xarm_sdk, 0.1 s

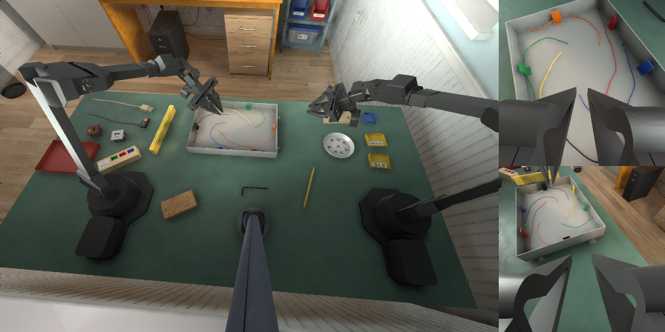R 403 -184 135, 24 69 -68, 95 -32 0, 24. L 415 163 82, -19 -57 -80, -91 41 -8, 14. Camera -98 5 647, 44 3 -90, 7 -100 0
right.set_servo_cartesian([402.8, -183.8, 134.8, 180.0, -47.2, 71.2])
right.set_gripper_position(314)
left.set_servo_cartesian([414.9, 162.6, 81.6, -174.5, -36.8, -117.9])
left.set_gripper_position(176)

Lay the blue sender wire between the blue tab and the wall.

right.set_servo_cartesian([402.8, -183.8, 134.6, 180.0, -47.2, 71.2])
left.set_servo_cartesian([382.7, 170.9, 78.4, -177.3, -36.7, -122.4])
left.set_gripper_position(172)
